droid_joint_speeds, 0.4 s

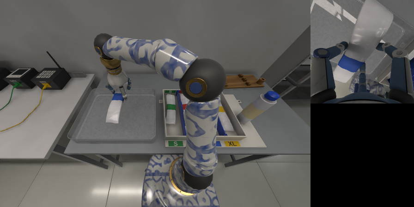R joints -7 22 51 82 -21 78 152, 411 328 164, 10 5 -99, -6 -100 -5, 70, tips 0 -47 147, 37 24 147, -33 20 146. Torso joints 463. Base. Head 0 52. Camera 16 151 569, 62 0 -78, 0 -100 0

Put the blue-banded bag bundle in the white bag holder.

[0.73, -0.58, -0.07, 0.55, 0.49, -0.22, -0.79, 0.62, 0.000, 0.007, -0.002, -0.004, -0.002, -0.002, 0.008, -0.006, -0.003, 0.000, 0.000, 0.000, 0.000, 0.00, 0.00]
